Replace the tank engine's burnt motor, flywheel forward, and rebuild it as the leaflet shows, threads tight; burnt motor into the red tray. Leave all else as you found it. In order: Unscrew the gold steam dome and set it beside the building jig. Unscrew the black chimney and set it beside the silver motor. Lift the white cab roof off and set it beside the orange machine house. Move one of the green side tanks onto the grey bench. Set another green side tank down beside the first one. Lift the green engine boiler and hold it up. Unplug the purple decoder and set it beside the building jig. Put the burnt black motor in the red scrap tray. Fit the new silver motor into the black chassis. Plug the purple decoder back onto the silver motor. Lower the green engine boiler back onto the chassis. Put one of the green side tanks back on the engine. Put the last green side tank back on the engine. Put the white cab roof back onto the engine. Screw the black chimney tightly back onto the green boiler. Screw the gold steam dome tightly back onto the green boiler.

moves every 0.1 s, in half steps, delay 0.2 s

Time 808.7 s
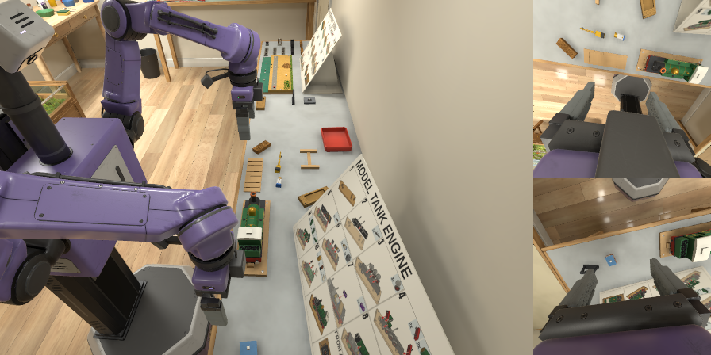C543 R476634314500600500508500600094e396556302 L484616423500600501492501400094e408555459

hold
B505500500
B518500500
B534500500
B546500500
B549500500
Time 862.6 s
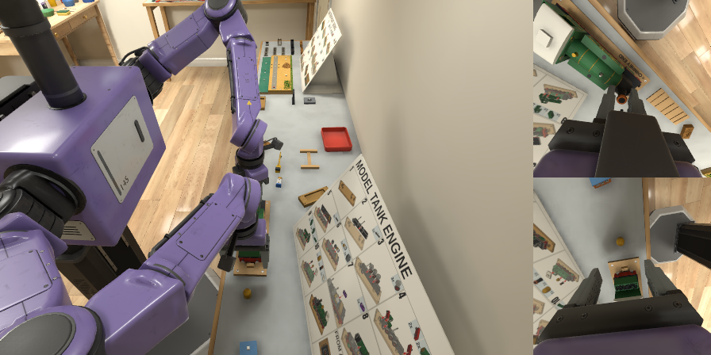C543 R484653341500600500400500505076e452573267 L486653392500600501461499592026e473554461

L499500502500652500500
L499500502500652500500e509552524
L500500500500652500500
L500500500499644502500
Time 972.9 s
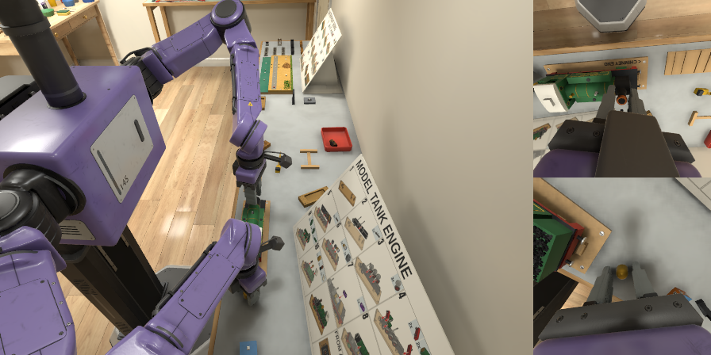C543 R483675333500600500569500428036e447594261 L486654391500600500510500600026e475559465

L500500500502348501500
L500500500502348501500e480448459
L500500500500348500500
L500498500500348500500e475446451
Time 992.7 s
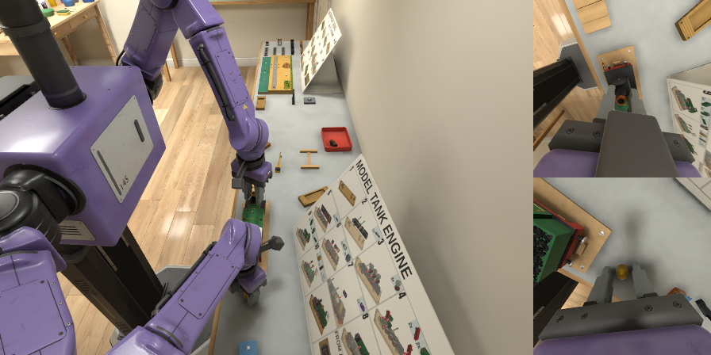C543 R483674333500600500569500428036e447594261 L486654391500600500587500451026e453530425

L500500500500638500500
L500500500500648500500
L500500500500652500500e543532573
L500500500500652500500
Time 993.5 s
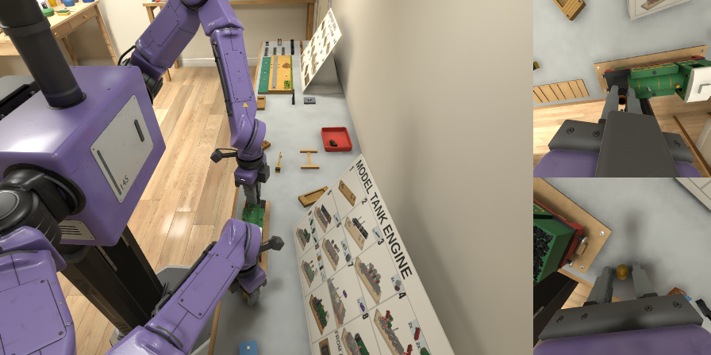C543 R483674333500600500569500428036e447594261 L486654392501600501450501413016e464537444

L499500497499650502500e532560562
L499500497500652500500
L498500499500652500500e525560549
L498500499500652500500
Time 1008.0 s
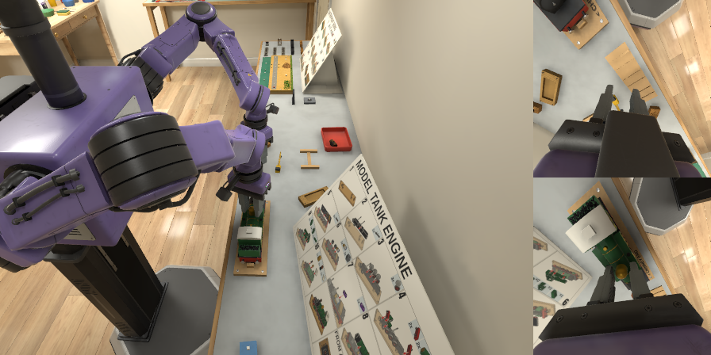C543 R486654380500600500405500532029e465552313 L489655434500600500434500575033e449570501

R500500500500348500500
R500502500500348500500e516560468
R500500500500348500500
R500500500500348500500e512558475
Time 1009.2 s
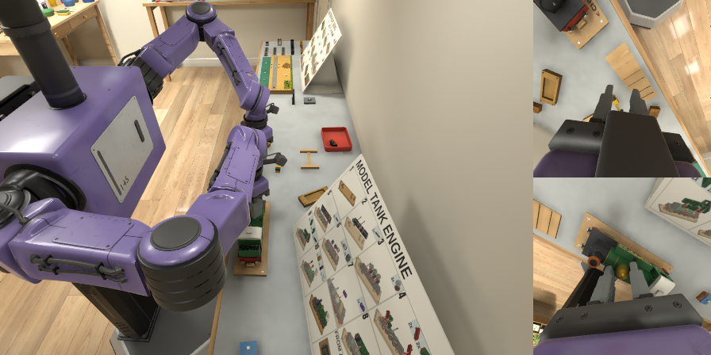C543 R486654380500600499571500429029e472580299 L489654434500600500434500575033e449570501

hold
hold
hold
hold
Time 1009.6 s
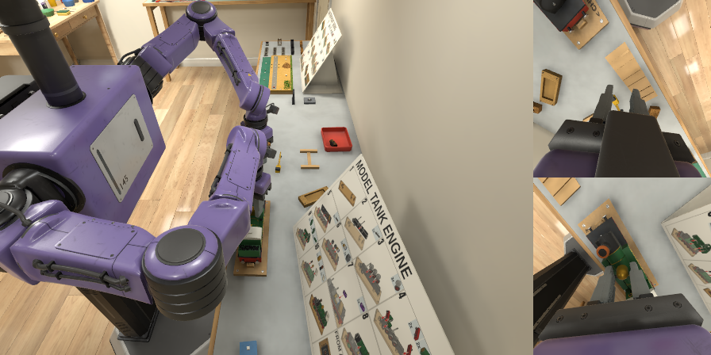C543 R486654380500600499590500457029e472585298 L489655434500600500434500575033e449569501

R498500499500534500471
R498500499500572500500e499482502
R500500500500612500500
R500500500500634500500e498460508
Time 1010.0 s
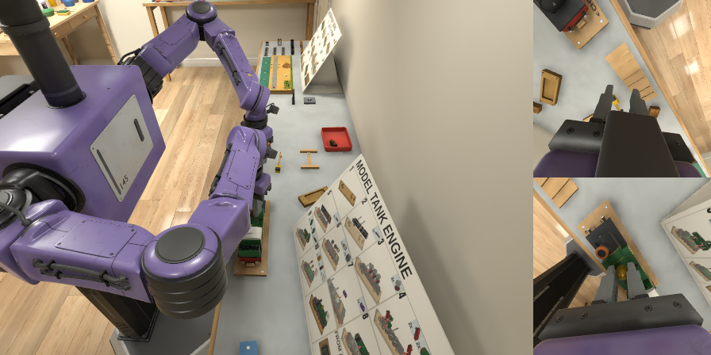C543 R486654380500600499586500449019e472584299 L489655434500600500434500575033e449569501

R500500500500646500500
R497500501501650498500e495450513
R497500501500652500500
R497500501500652500500e492448518
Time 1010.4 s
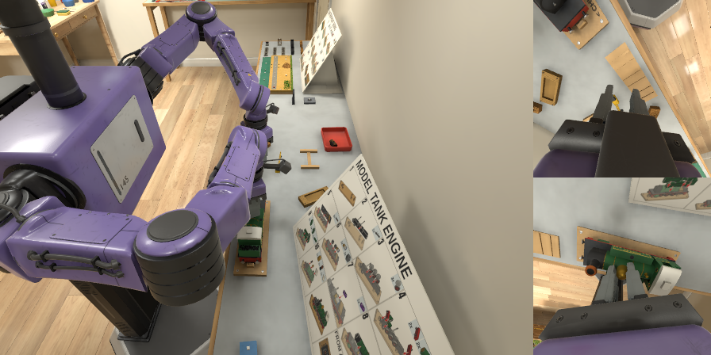C543 R486654380500600500526500403019e472578300 L489654434500600500434500575033e449570501

R499500502500652500500
R499500502500652500500e490446526
R499500502500652500500
R499500502500652500500e485446531
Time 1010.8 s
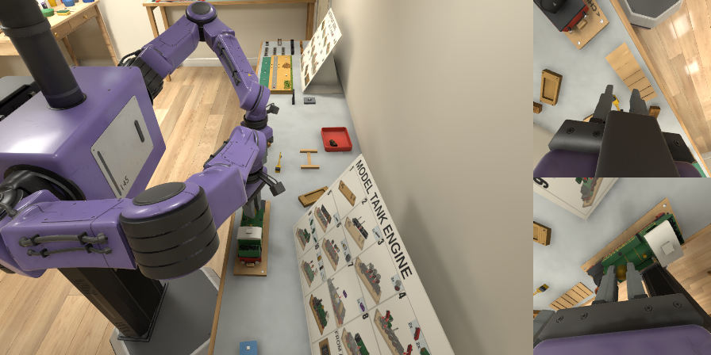C543 R486654380500600500441500419019e471568303 L489654434500600500434500575033e449570501

R499500502500652500500
R499500502500652500500e480446539
R499500502500652500500
R501500503500652500500e473446547
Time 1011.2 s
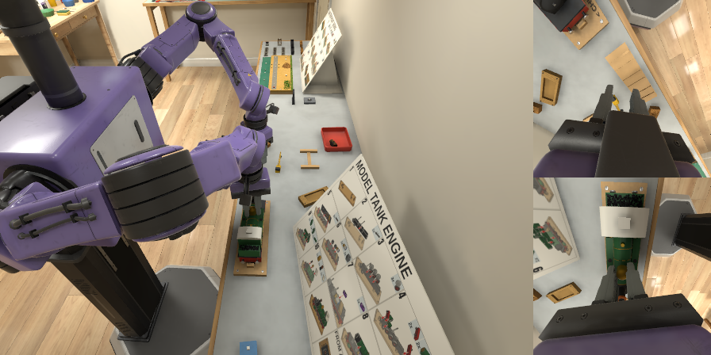C543 R486654379500600500400500496019e468559308 L489655434500600500434500575033e449570501

R501500503500652500500
R501500503500652500500e467450555
R501500503500652500500
R501500503498652499500e463454562
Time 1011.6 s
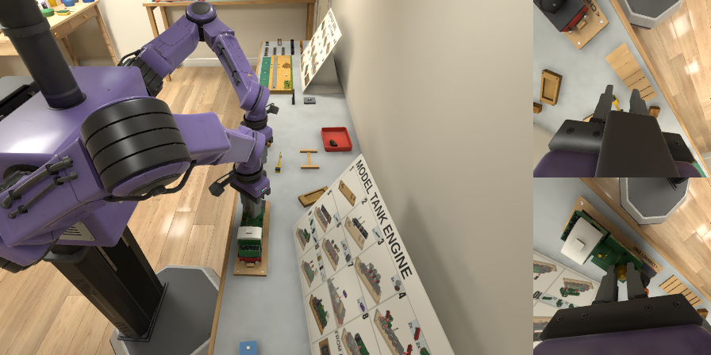C543 R486654380500600500434500575019e464549316 L489654434500600500434500575033e449570501

R501500503498652499500
R502500501498652499500
R502500501498652499500e453468566
R502500501499644497500
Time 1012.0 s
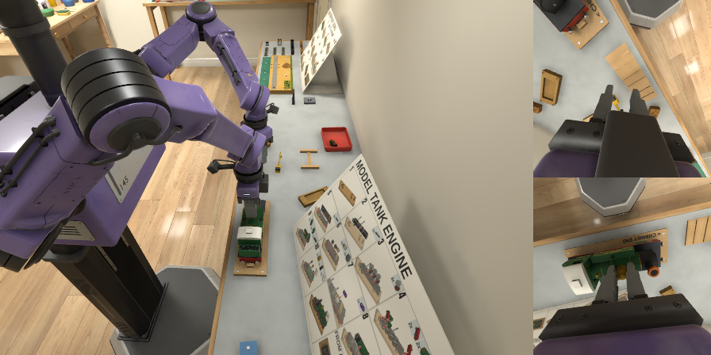C543 R486654380499600500518500598019e457541326 L489654434500600500434500575033e449570501

R502500501499602497500
hold
R500500500500518500500
hold
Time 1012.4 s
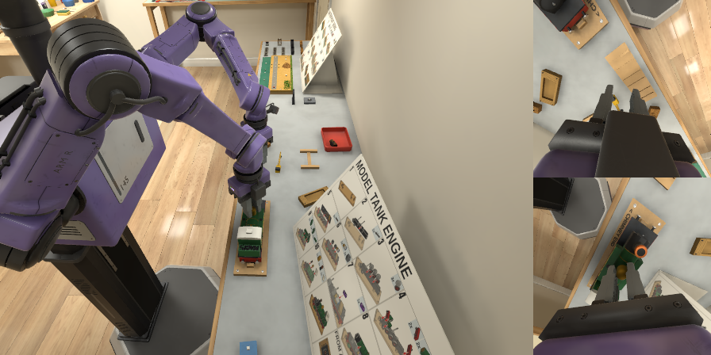C543 R486654380500600500581500559019e450537337 L489654434500600500434500575033e449570501

hold
hold
R500500500500464500514
R500500500500428500510
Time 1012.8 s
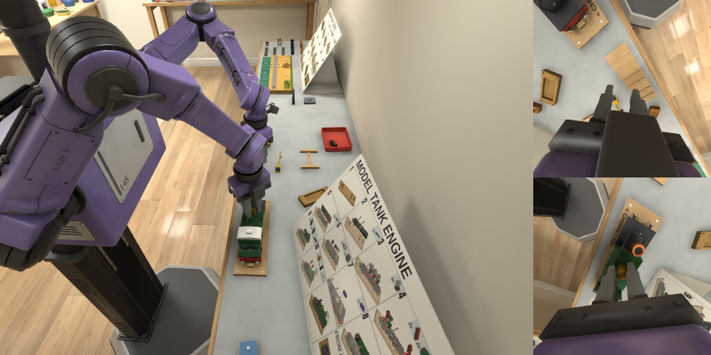C543 R486654380500600500583500556019e449536338 L489654434500600500434500575033e449570501

R500500500500388500500e536518449
R500500500500366500500
R501500498500354500500
R501500498500350500500e545540433
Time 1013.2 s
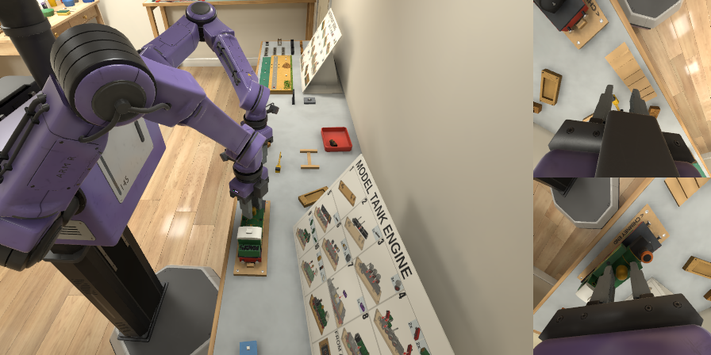C543 R486654380500600499551500586029e452537334 L489654434500600500434500575033e449570501

R500500500500350500500
R500500500500348500500
R500500500500348500500e538554441
R500500500500348500500
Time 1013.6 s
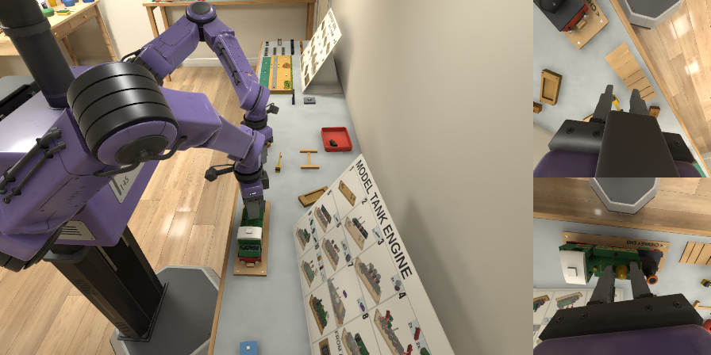C543 R486654380500600500466500594029e460543323 L489655434500600500434500575033e449570501

R500500500500350500500e532560447
R500500500500350500500
R500500500500348500500e524560458
R500500500500348500500
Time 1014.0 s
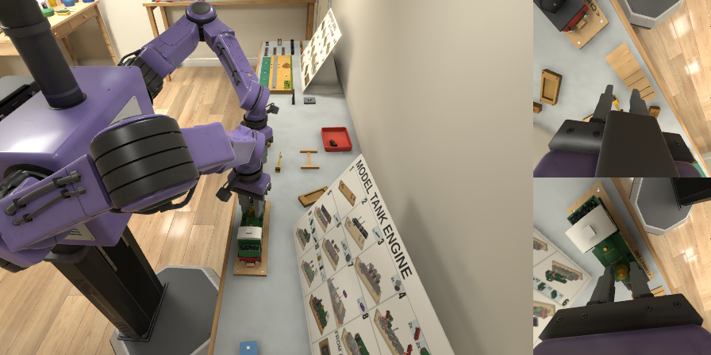C543 R486654380500600500405500533029e465553313 L489654434500600500434500575033e449570501

R500500500500348500500e520562465
R500500500500348500500
R501500498500348500500e514560471
R501502498500348500500
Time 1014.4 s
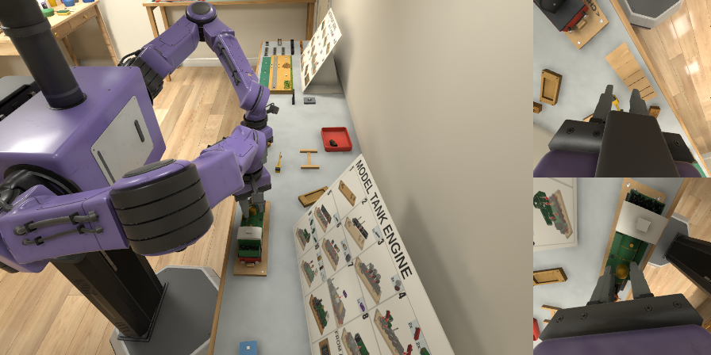C543 R486654380500600500416500446029e469562306 L489654434500600500434500575033e449570501

R500500500500348500500e509558480
R500500500500348500500
R500500500500350500500e506556485
R500500500501350498500
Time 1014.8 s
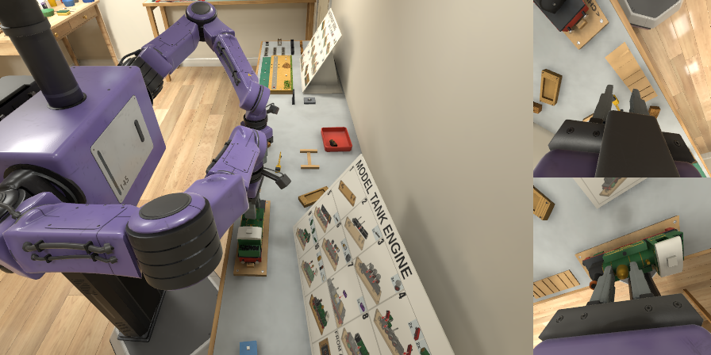C543 R486654380500600500489500401029e471572302 L489655434500600500434500575033e449570501

R500500500500348500500e503554483
R500500500500356500500
R500500500500398500500
R500502500500446500500
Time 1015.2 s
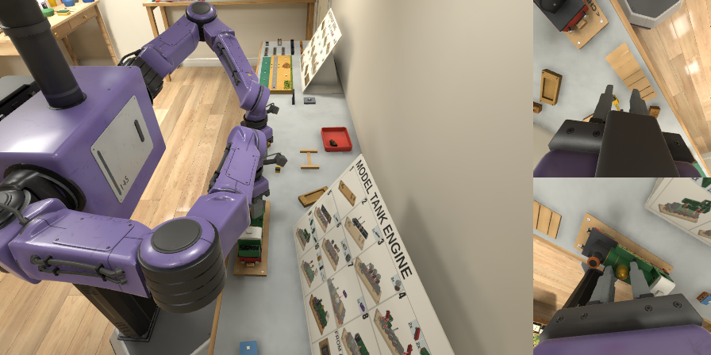C543 R486654380500600500571500429029e472581299 L489654434500600500434500575033e449570501

hold
hold
hold
hold
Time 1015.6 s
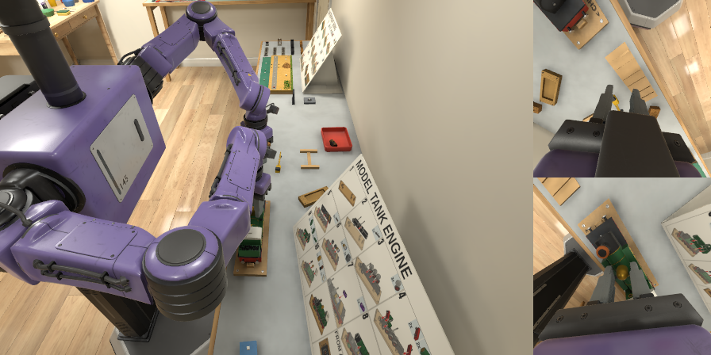C543 R486654380500600499590500457029e472585298 L489655434500600500434500575033e449569501

R500498500500534500471e499494497
R500498500500572500500
R500500500500610500500
R498500499500634500500e498456508
R498500499500646500500
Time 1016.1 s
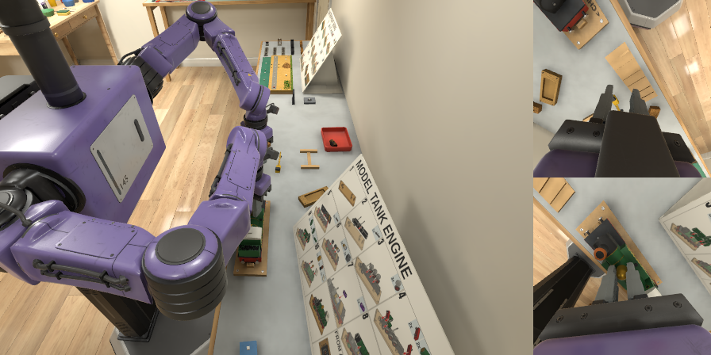C543 R486654380500600500582500443019e472584299 L489655434500600500434500575033e449570501

R498500499500652500500e495450513
R497500501500652500500e495448518
R497500501500652500500
R497500501500652500500e492448523
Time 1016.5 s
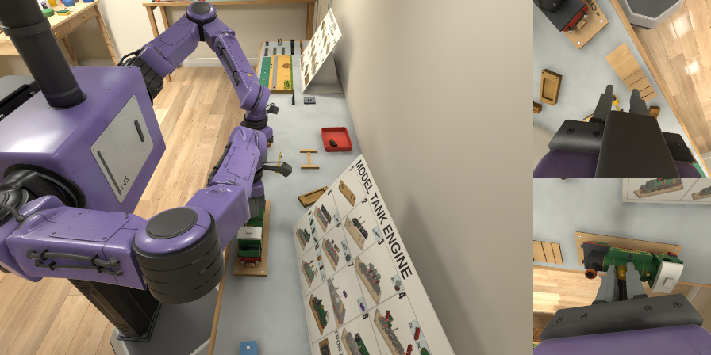C543 R486654380500600500515500401019e472576300 L489655434500600500434500575033e449570501

R499500502500652500500
R499500502500652500500e488448530
R499500502500652500500
R499500502500652500500e483446534
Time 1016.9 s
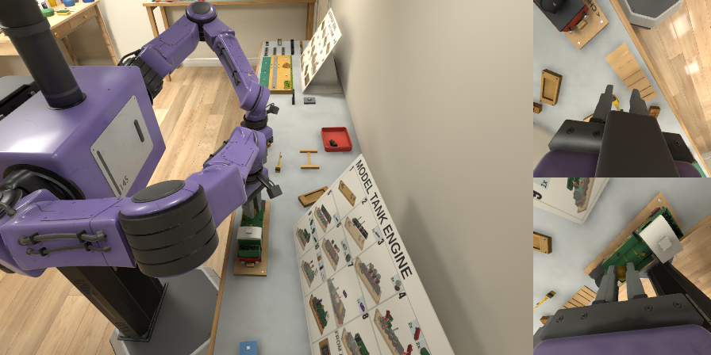C543 R486654380500600500432500427019e470567304 L489655434500600500434500575033e449570501

R499500502500652500500
R499500502500652500500e478446543
R501500503500652500500
R501500503500652500500e471446550
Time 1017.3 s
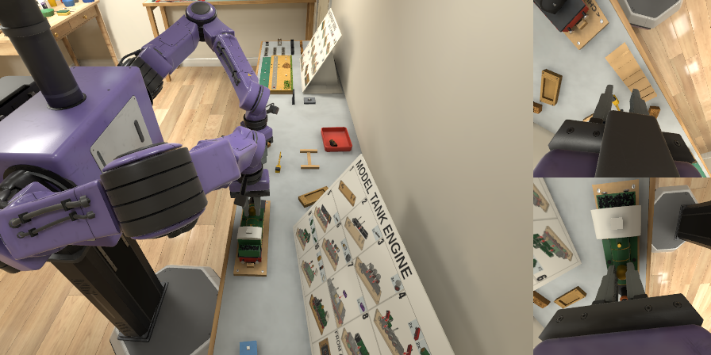C543 R486654379500600500400500507019e467557309 L489654434500600500434500575033e449570501

R501500503500652500500
R501500503500652500500e465450558
R501500503500652500500
R501500503498652499500e459458564
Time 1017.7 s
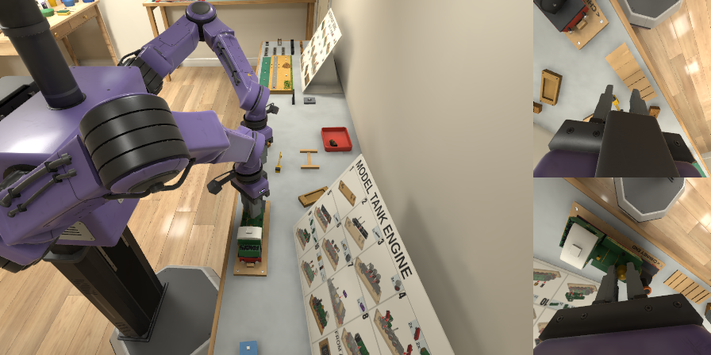C543 R486654380500600500453500588019e461545320 L489654434500600500434500575033e449570501

R502500501498652499500
R502500501498652499500
R502500501498644499500
R502500501498602499500
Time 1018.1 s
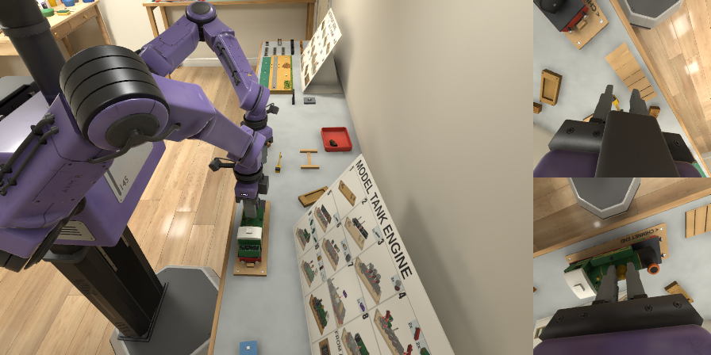C543 R485654380500600500529500596019e456540328 L489655434500600500434500575033e449570501

Re485492522
hold
hold
R500500500500500500500
